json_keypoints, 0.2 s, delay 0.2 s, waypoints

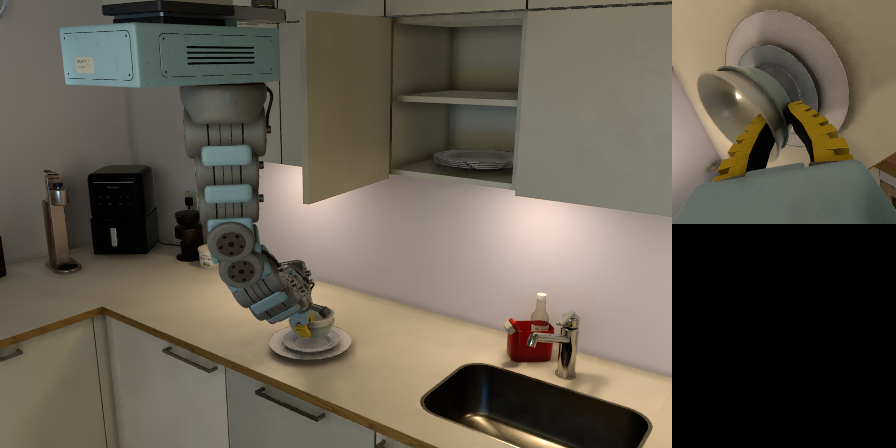R 648 279 982, 47 21 -86, -77 -38 -51, 8. Base. Camera -694 -892 1789, 76 60 -26, 62 -79 -1
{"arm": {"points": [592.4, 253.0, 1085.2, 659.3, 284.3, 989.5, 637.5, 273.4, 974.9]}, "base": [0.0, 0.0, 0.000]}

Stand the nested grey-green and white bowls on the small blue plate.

{"arm": {"points": [591.6, 254.6, 1067.3, 658.7, 284.5, 971.6, 639.6, 275.0, 958.5]}, "base": [0.0, -0.6, 0.000]}
